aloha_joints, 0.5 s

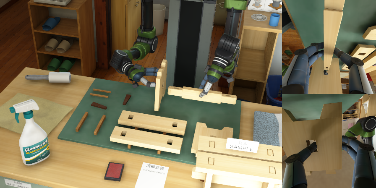R joints 10 -11 120 73 -64 -162, 449 -53 113, 0 99 -15, -100 0 0, 57, tips 0 -37 145, 12 37 146, -12 37 146. L joints -1 9 131 15 -98 -164, 494 138 113, -1 -34 -94, 100 -1 0, 16, tips 0 16 144, 12 -17 146, -12 -17 146. Torso joints 559. Base. Camera 1877 193 1058, -79 -19 -58, -24 97 2
[-0.016, 0.150, 2.295, 0.263, -1.710, -2.868, 0.12, 0.000, 0.016, 0.144, 0.012, -0.017, 0.146, -0.012, -0.017, 0.146, 0.177, -0.200, 2.088, 1.275, -1.110, -2.820, 0.45, 0.000, -0.037, 0.145, 0.012, 0.037, 0.146, -0.012, 0.037, 0.146, 0.559, 0.000, 0.000, 0.000]

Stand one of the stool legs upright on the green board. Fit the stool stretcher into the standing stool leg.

[-0.016, 0.150, 2.296, 0.263, -1.710, -2.868, 0.00, 0.000, -0.008, 0.132, 0.012, 0.006, 0.135, -0.012, 0.006, 0.136, 0.179, -0.198, 2.046, 1.306, -1.107, -2.870, 0.34, 0.000, -0.007, 0.137, 0.012, 0.013, 0.141, -0.012, 0.013, 0.141, 0.559, 0.000, 0.000, 0.000]
